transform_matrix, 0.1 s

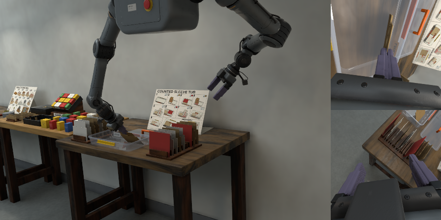R 389 71 1141, -39 56 -74, 53 79 32, 94. L 230 619 897, 66 9 -74, 74 10 67, 0. Base. Camera -917 -1040 1398, 65 73 -19, 74 -67 -6
right matrix: -0.757 0.528 -0.386 0.389 0.265 0.787 0.557 0.071 0.598 0.319 -0.735 1.141; gripper: 0.094
left matrix: -0.141 0.735 0.663 0.230 0.990 0.104 0.094 0.619 0.000 0.670 -0.743 0.897; gripper: 0.000
base: 0.000 0.000 0.000

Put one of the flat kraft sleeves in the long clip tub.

left matrix: -0.142 0.736 0.661 0.230 0.990 0.104 0.097 0.619 0.002 0.668 -0.744 0.896; gripper: 0.026
